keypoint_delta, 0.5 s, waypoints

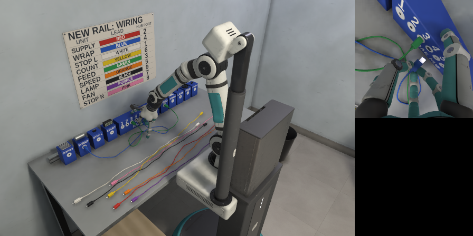R -189 905 1254, -36 89 29, 74 9 66, 12, tips 0 -14 147, 88 -29 146, 9 11 147, -8 11 146, -88 -29 145. Base. Camera 969, 0 57 82, 100 -1 0

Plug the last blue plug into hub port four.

R493502508506501509489499493t500504498i507498496m498497498r501499499l492498497 B500500500
